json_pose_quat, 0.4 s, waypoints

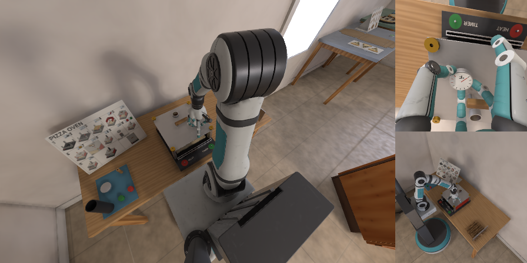R 425 -115 199, 0 0 -100, 71 71 0, 41, tips 0 -28 146, 89 -29 145, 17 23 146, -16 23 146, -89 -29 145. Base. Camera 1 149 845, 47 -30 -83, -53 -85 0
{"arm": {"position": [0.425, -0.115, 0.199], "rotation": [0.000, 0.382, 0.924, 0.000], "gripper": 0.041, "thumb": [0.000, -0.028, 0.146], "index": [0.089, -0.029, 0.145], "middle": [0.017, 0.023, 0.146], "ring": [-0.016, 0.023, 0.146], "little": [-0.089, -0.029, 0.145]}, "base": [0.000, 0.000, 0.000]}

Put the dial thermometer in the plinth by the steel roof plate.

{"arm": {"position": [0.426, -0.116, 0.175], "gripper": 0.026, "thumb": [0.000, -0.009, 0.136], "middle": [0.007, 0.009, 0.138], "ring": [-0.005, 0.009, 0.138], "little": [-0.090, -0.029, 0.145]}}
